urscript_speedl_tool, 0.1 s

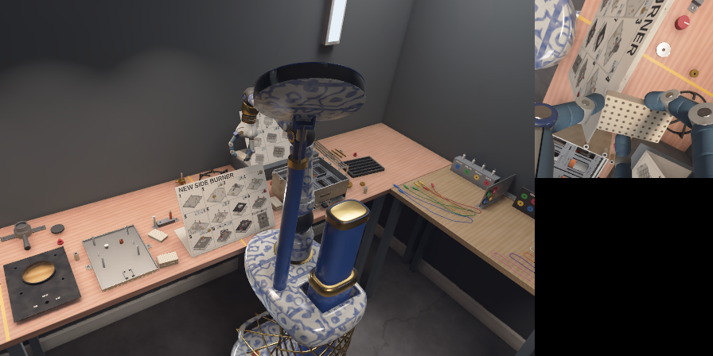R -29 892 1457, -8 99 -14, -54 7 84, 47, tips 0 -30 146, 28 16 146, -28 15 146. Base. Camera 1202, 5 57 82, 100 -8 0

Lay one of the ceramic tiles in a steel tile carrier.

speedl(in_tool([-0.235, 0.008, -0.036, 0.03, 0.10, 0.12]), a=5)
rq_move(196)
set_thumb([0.000, 0.000, 0.000])
set_index([0.000, 0.000, 0.000])
set_middle([0.000, 0.000, 0.000])
set_base([0.000, 0.000, 0.00])
